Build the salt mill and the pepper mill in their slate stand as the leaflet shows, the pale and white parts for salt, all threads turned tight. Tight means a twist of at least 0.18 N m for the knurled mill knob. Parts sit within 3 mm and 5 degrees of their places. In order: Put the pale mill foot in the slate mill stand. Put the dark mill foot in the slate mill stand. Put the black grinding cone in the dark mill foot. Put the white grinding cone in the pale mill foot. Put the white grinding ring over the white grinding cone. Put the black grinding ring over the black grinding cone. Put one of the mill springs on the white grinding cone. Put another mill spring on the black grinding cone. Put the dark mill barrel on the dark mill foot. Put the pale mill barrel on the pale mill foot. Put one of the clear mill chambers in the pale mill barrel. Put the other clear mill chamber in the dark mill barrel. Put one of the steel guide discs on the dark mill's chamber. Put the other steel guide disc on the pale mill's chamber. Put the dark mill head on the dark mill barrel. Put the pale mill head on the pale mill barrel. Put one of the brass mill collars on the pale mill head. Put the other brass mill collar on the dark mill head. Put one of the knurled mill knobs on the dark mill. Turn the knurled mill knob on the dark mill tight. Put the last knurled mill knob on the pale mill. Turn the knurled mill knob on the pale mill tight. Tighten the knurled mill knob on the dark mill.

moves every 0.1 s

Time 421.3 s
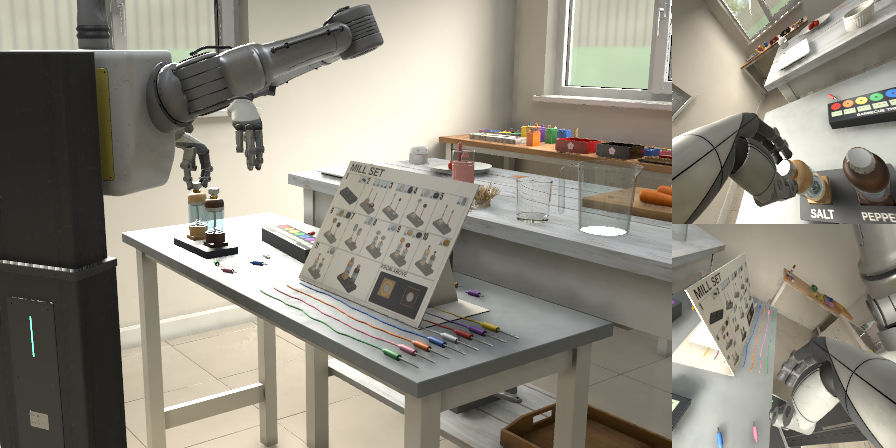C512 R451563722500600500525500403038t514523634i525578635m507578635r489543571e510489708 L407586786500600500450500414030t515472634i526426635m506426635r489456572e310530794

Lt501495500i500505500m500505500
Lt501495500
Lt500499500i500501500m500501500
Lt501491498i499503499m500503499r500500499
Lt502482495i499507498m500507497r500500497
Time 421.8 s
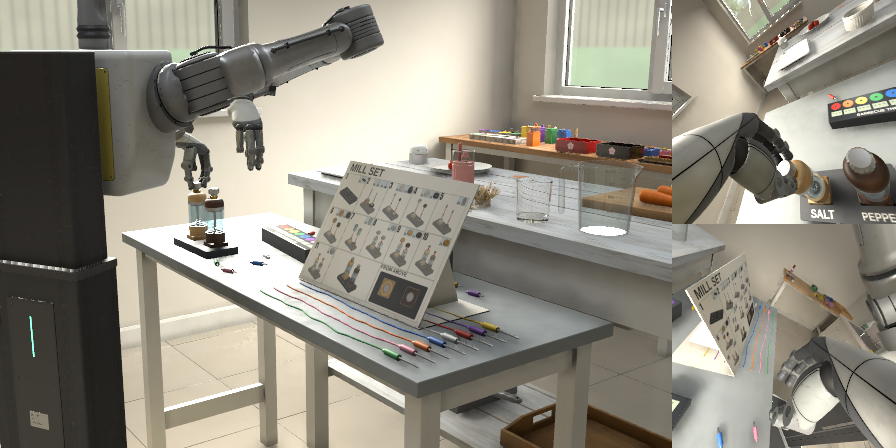C512 R451563722500600500525500403038t514523634i525578635m507578635r489543571e510489708 L407586786500600500450500414023t515469634i526430635m506429635r489456571e310530794

L499499499500502500500t502479493i499509497m500510496
L500499499500518500500t501485495i499507498m500508497r500500497
L500499499500537500500t500489497r500500497e469483494
L498499499500548500500t500488497r500500497
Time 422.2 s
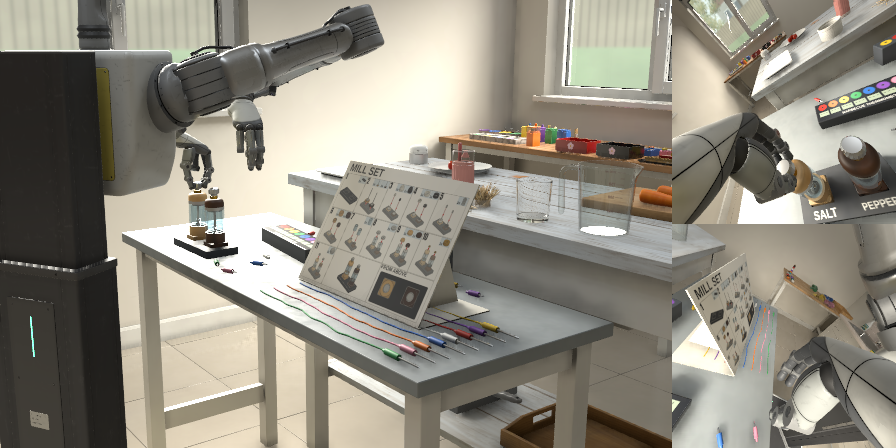C512 R451563722500600500525500403038t514523634i525578635m507578635r489543571e510489708 L407586786499600500429500429020t516467634i526432635m506429635r489456567e303527793

L498499499499551500500t501486496i499507498m500509497r500500497
L499499499499551499500t501484495r500499497
L500499499499549499500t501485496r500499497
L500499499499544499500t501486496i499505499m500508498r500499497e517447502
